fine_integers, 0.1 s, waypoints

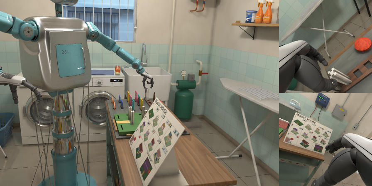R 337 -431 1129, 16 36 -92, 88 38 30, 96, tips 15 -12 123, 21 106 124, 4 106 125. L 221 728 938, 1 0 -100, -69 -72 0, 25, tips 15 -19 124, 15 -75 125, 6 -43 74. Base. Camera 1279 -980 1450, -53 80 -27, 83 56 4
33730,-43127,112902,-16016,-25572,-6149,9600,1505,-1203,12307,2118,10565,12424,407,10634,12532,22105,72791,93779,-29124,11727,-74,2478,1483,-1915,12441,1503,-7454,12549,596,-4332,7398,0,0,0

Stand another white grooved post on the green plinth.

33694,-43110,112852,-16016,-25570,-6150,9600,1500,-1198,12309,2123,10560,12426,403,10630,12534,22090,72792,92379,-29126,11721,-73,1772,1477,-2432,12439,1501,-7018,12545,575,-4369,7347,19,2,-6
